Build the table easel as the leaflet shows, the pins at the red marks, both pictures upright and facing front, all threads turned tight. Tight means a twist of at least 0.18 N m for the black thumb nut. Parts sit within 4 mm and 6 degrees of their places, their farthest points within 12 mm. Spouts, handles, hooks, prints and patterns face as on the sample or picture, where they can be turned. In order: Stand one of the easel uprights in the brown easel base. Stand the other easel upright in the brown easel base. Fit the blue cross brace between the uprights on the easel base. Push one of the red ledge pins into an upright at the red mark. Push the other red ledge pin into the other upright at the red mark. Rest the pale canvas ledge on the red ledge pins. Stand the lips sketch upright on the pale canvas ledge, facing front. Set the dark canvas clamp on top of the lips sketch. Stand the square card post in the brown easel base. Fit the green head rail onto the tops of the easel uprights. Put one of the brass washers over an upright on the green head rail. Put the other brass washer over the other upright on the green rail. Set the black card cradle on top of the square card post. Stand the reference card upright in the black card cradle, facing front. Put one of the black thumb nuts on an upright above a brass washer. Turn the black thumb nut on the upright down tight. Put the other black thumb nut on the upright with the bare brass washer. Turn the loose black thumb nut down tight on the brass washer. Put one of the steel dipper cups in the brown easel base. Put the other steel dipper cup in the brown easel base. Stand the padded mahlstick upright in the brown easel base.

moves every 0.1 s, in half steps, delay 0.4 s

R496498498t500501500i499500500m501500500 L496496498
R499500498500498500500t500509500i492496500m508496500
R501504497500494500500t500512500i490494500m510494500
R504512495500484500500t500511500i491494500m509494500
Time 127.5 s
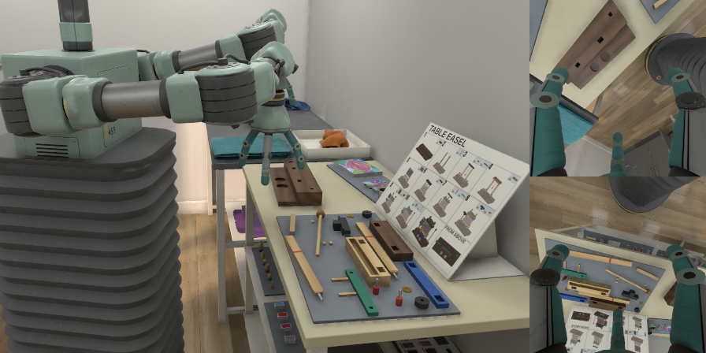C520 R506584499500600500512500599142t500418647i571541647m429541647e485530432 L506566610500600500488500401142t500582647i571459647m429459647e496516541

R509522492500474500500t500507499i491495499m509495499
R514534489500460500500t500506500i491495500m509495500 L499498498
R519542488500448500500t500505500i491495500m509495500
R520546487502438499500t500506500i490494500m510494500
R522546486502434499500t500507500i490494500m510494500
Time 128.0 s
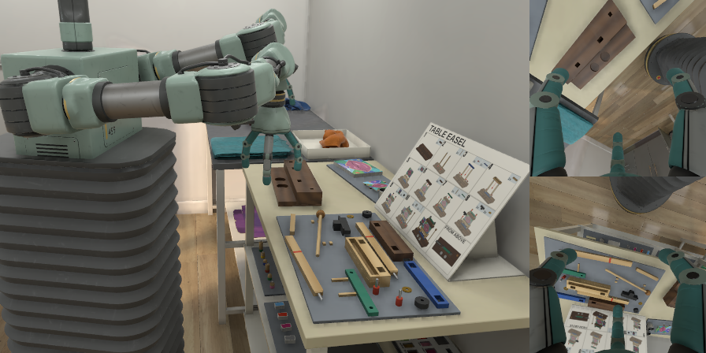C520 R506585499500600500509500600124t500430647i561535647m439535647e485531432 L506566610500600500488500401142t500582647i571459647m429459647e496516541

R520546487502432499500t500508500i490494500m510494500
R519544488500430500500t500508500i490494500m510494500
R519544488499430498500t500508500i490494500m510494500
R519542488499430498500t500508500i490494500m510494500
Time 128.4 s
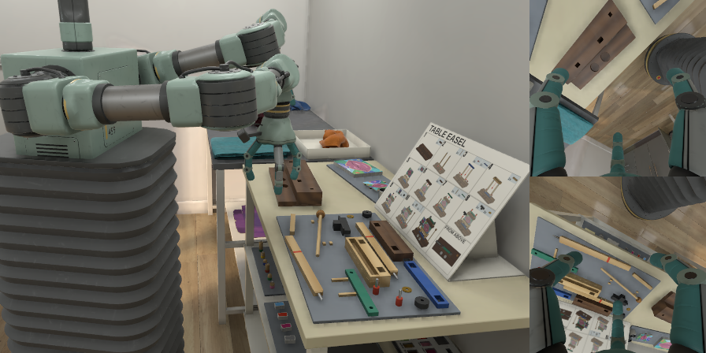C520 R509592497499600500484500599102t500437647i549529647m451529647e485533431 L506566610500600500488500401142t500582647i571459647m429459647e496516541

R519542488501432497500t500509500i489494500m511494500
R519540488502432499500t500512500i494497500m506497500
R517540489500432500500t500512500i495497500m505497500
R519540488500432500500t500512500i497498500m503498500
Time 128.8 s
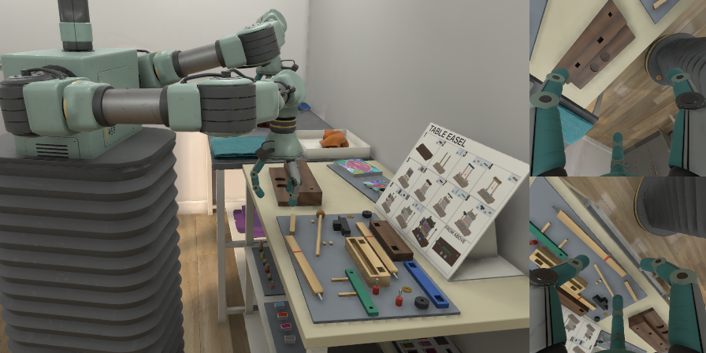C520 R513599495499600500447500585076t500448647i537522647m463522647e486535431 L506566610500600500488500401142t500582647i571459647m429459647e496516541

R519542488500432500500t500504499i493496498m507496498
R519544488500432500500t500514495i480489491m520488491
R519544488500432500500t500504499i496498499m504498499
R520544490501434497500t500512497i489494495m511494495
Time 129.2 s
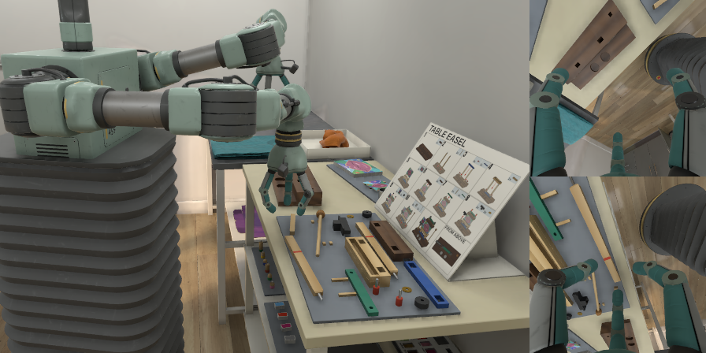C520 R516606494500600500419500559053t500461647i528516647m472516647e486538430 L506566610500600500488500401142t500582647i571459647m429459647e496516541

R520542490501440497500t500497502i511506504m489506504
R517540489502446499500
R514534489500456500500t500494503
R511526491500466500500t500498501
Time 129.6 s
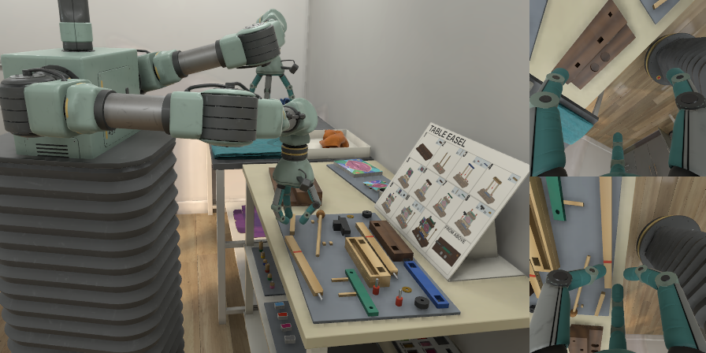C520 R520614492499600500403499524024t500474644i515509642m485509642e486540432 L506566610500600500488500401142t500582647i571459647m429459647e496516541

R507518493499476498500
R505512497500484500500
R502506496500490500500
R501502497
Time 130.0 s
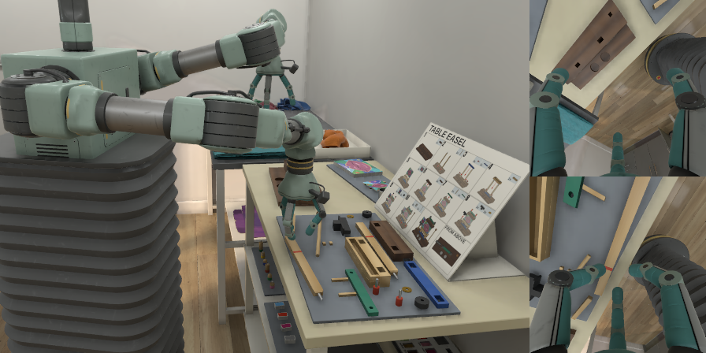C520 R523621490500600500400500493040t500471646i524514646m476514646e486544433 L506566610500600500488500401142t500582647i571459647m429459647e496516541

hold
hold
hold
hold
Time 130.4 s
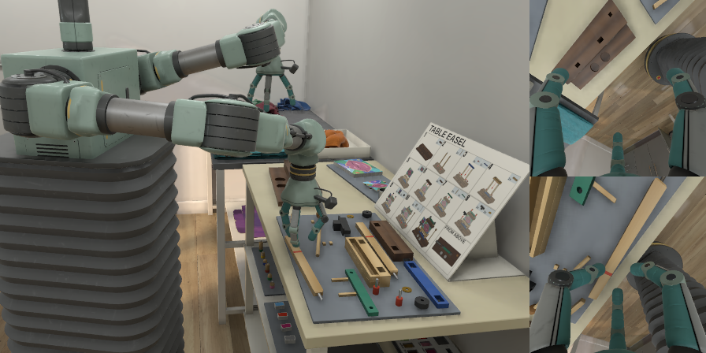C520 R525624490500600500402500481042t500471646i525515646m475514646e486545434 L506566610500600500488500401142t500582647i571459647m429459647e496516541

hold
hold
hold
R496496498
R493494497
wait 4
R499516498
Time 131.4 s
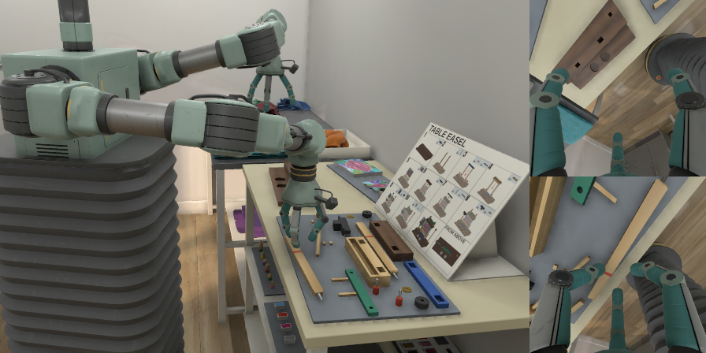C520 R524624489500600500402500480042t500471646i525515646m475514646e486545433 L506566610500600500488500401142t500582647i571459647m429459647e496516541

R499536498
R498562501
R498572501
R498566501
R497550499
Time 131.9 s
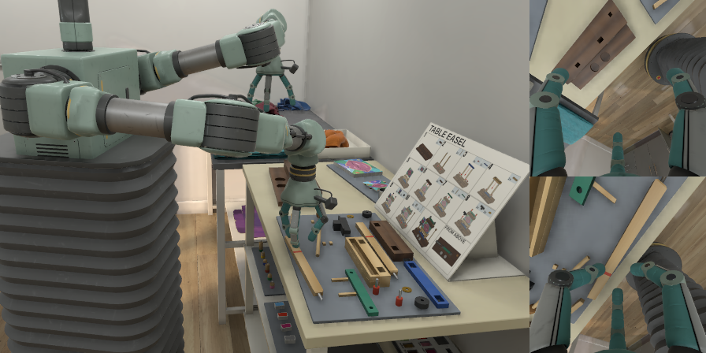C520 R524625489500600500402500480042t500471646i525515646m475514646e486545433 L506566610500600500488500401142t500582647i571459647m429459647e496516541

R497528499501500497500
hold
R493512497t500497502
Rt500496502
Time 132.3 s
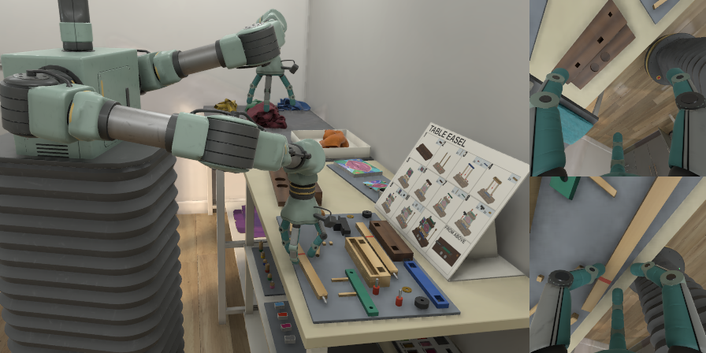C520 R525636490499600500402499480042t500471646i525515646m475514646e486552435 L506566610500600500488500401142t500582647i571459647m429459647e496516541

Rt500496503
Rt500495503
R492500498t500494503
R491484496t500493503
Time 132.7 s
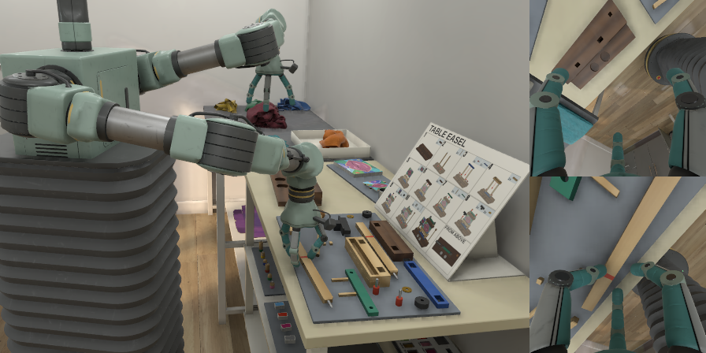C520 R525637490502600500402502480041t500473645i525515646m475514646e486554435 L506566610500600500488500401142t500582647i571459647m429459647e496516541

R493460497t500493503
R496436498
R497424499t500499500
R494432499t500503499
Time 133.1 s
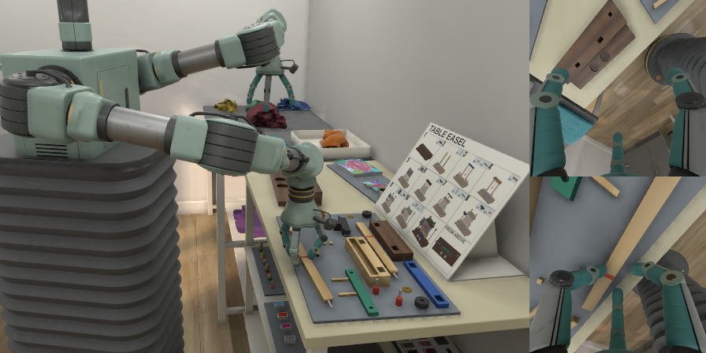C520 R525637490502600500402502480041t500473646i525515646m475514646e486554435 L506566610500600500488500401142t500582647i571459647m429459647e496517541

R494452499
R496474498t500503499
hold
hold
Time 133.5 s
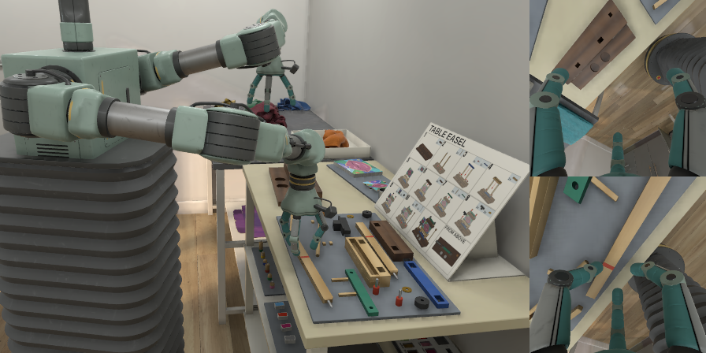C520 R525628490501600500402501480045t500467648i525515646m475514646e486549434 L507566610500600500488500401142t500582647i571459647m429459647e496516541

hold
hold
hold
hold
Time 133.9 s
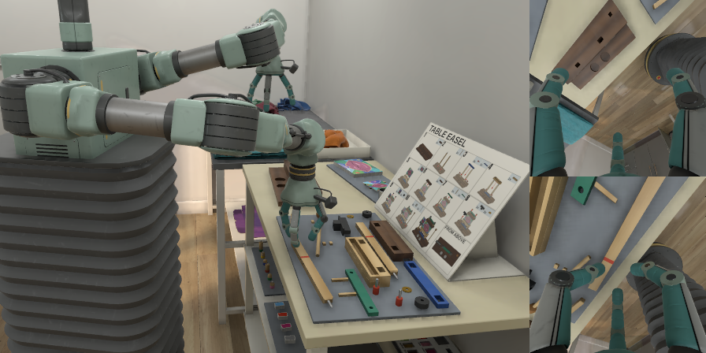C520 R524624490501600500402501480043t500471647i525515646m475514646e486545433 L506566610500600500488500401142t500582647i571459647m429459647e496516541

R506496484
R517496470
R524496459
R521498463
R512498474
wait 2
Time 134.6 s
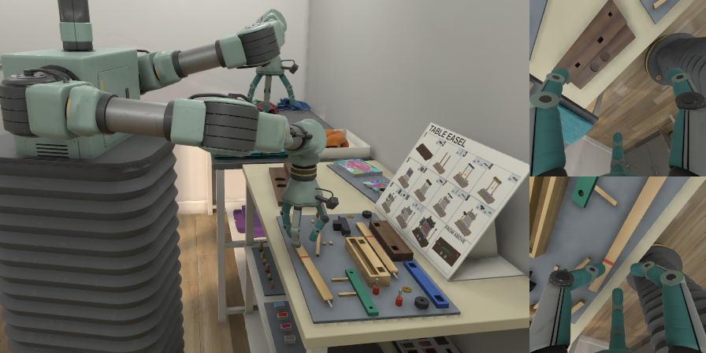C520 R526624488501600500402500480043t500471647i525515646m475514646e486545432 L506566610500600500488500401142t500582647i571459647m429459647e496516541

hold
hold
hold
hold
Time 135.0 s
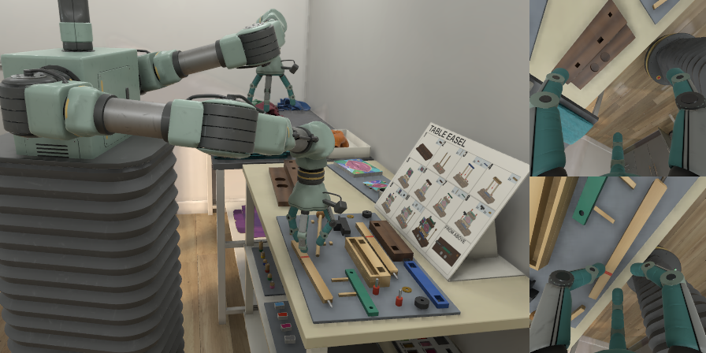C520 R529624483500600500402500480043t500471647i525515646m475514646e486544430 L506566610500600500488500401142t500582647i571459647m429459647e496516541

R497516499
R498536501501498502500
R498562501
R500574500
R499568498
R497550499
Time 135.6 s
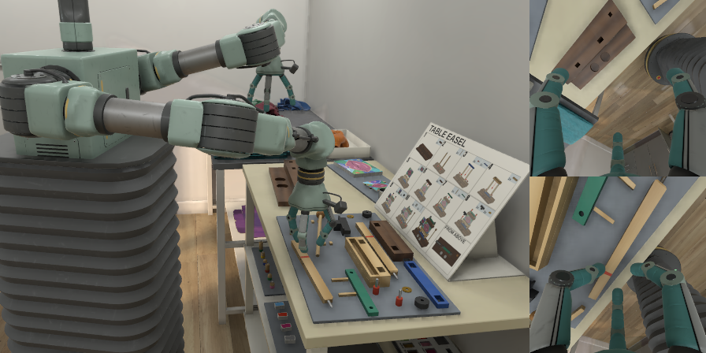C520 R529624483501600500402501480043t500471647i525515646m475514646e485545430 L506566610500600500488500401142t500582647i571459647m429459647e496516541

R497526499
R497510499
hold
hold
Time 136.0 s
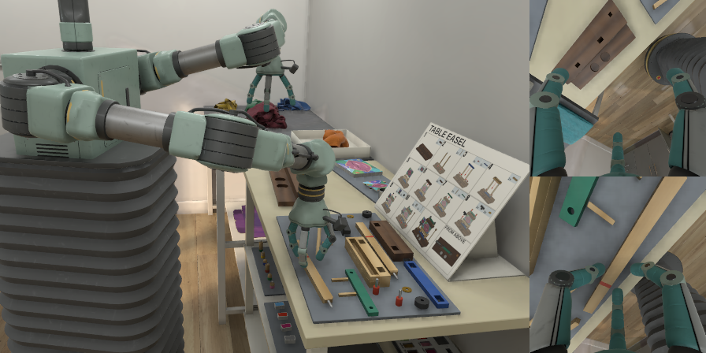C520 R529635483499600500402499480043t500471647i525515646m475514646e485552433 L506566610500600500488500401142t500582647i571459647m429459647e496516541

hold
Rt500505500i497498501m503498501
Rt500511500i490494501m509495501
Rt500505498i495497498m506497498
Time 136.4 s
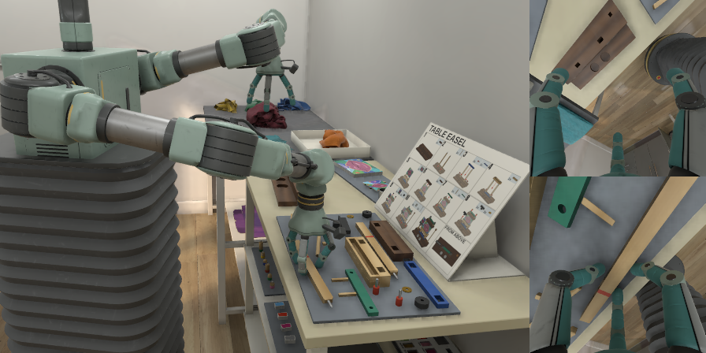C520 R529639483500600500402500480043t500471647i525515646m475514646e485555433 L506566610500600500488500401142t500582647i571459647m429459647e496516541

Rt500511495i485491493m514492493
Rt500516492i482489489m518488489
Rt500517493i485490492m515489492
Rt500517493i492490496m507490496
R496496498i498490498m503489497
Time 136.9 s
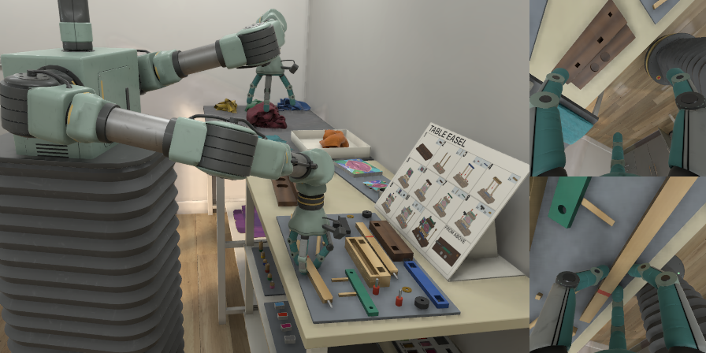C520 R529638483500600500402500480030t500477647i520512647m480512647e485555433 L506566610500600500488500401142t500582647i571459647m429459647e496516541

Rm503488496
Ri499488497
Ri500488497m502487496
hold
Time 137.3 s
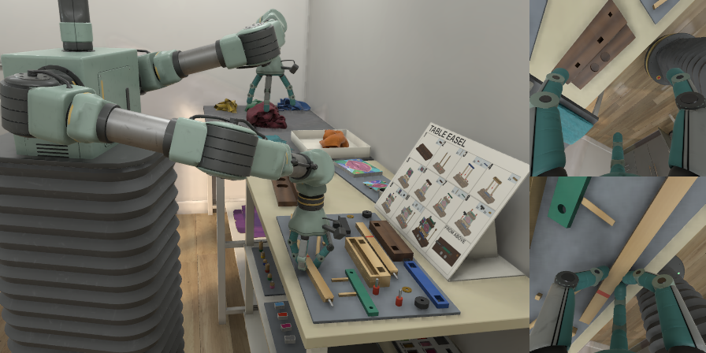C520 R529639483500600500402500480017t500478646i509510642m490510643e485555433 L506566610500600500488500401142t500582647i571459647m429459647e496516541

hold
R497484499t500517492i501488498m500487497
R496468498
R496446498i502487498m499486497
R496434498
R499438498t500518491i503488498
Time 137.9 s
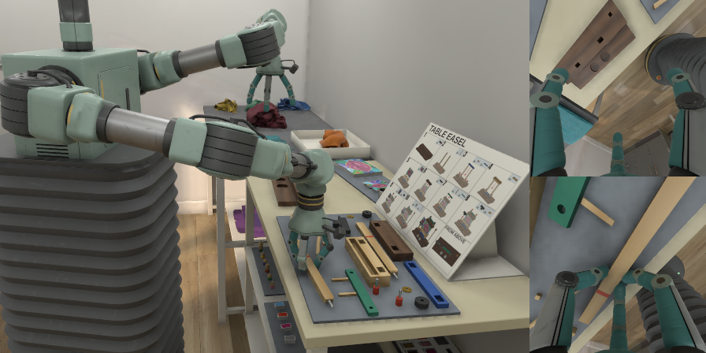C520 R529639483500600500402500480017t500478646i510509643m490509643e485555433 L506566610500600500488500401142t500582647i571459647m429459647e496516541

R497454499
R497472499
hold
hold
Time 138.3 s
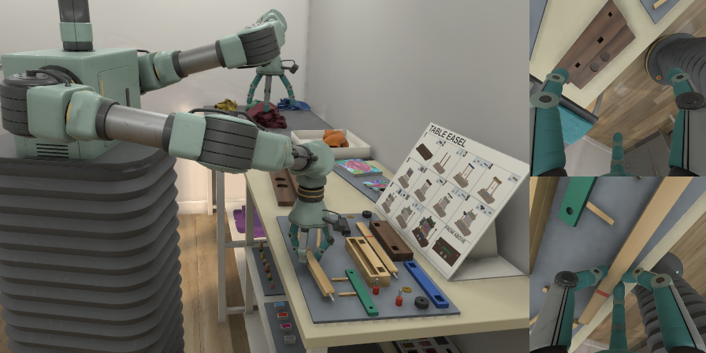C520 R529632483500600500402500480018t500477646i510508643m489509643e485550432 L506566610500600500488500401142t500582647i571459647m429459647e496516541

hold
hold
B499503503
Rt500520491i504488498m499487497 B495513512
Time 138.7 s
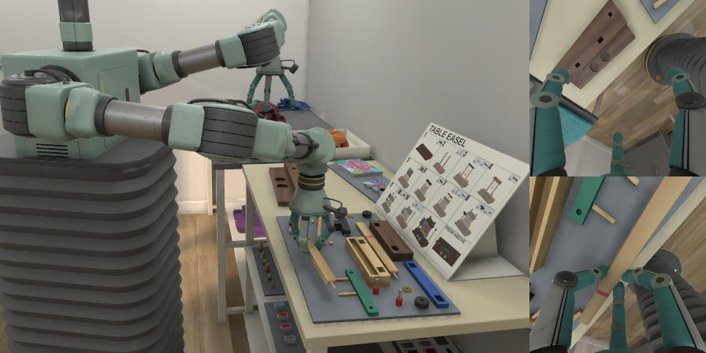C520 R529627483500600500402500480018t500477646i511508643m489508643e486547431 L506566610500600500488500401142t500582647i571459647m429459647e496516541

R497498499 B490527525
B484540538
B479550548
B476557554
L493498504 B475560555
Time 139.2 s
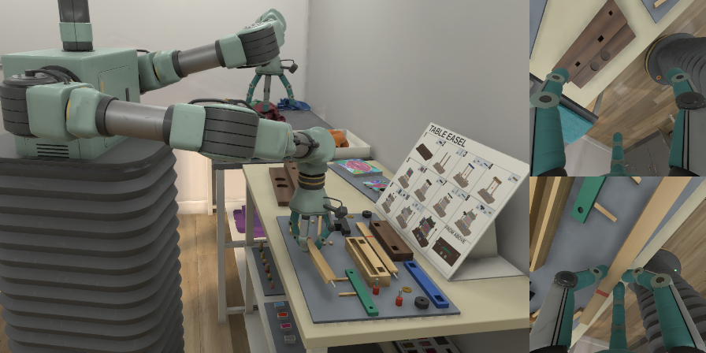C520 R529627485500600501402500479018t500477646i511508643m489508643e486546433 L505565611500600500489500401142t500582647i571459647m429459647e495516544

B477557553
B479549547
B484538538
B489526525
